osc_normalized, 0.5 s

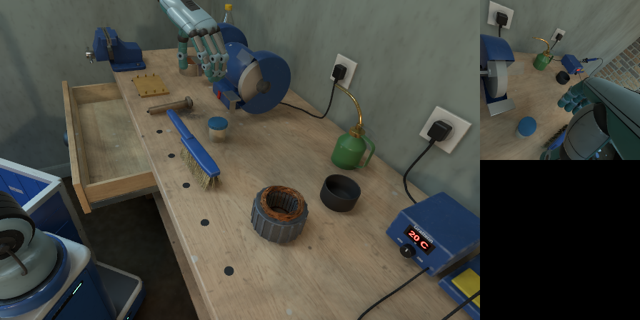R 543 425 1096, 4 -2 -100, 98 -18 4, 86, tips 18 4 148, 25 108 149, 5 109 149, -15 108 145, -33 112 127. Camera 815 -197 1378, -18 75 -64, 95 30 9

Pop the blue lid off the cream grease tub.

[0.198, 0.117, -0.440, -0.006, -0.036, -0.176, -0.24, 0.000, -0.004, -0.006, 0.000, -0.024, 0.001, 0.001, -0.029, 0.000, 0.000, 0.001, 0.000, 0.000, -0.020, 0.010]
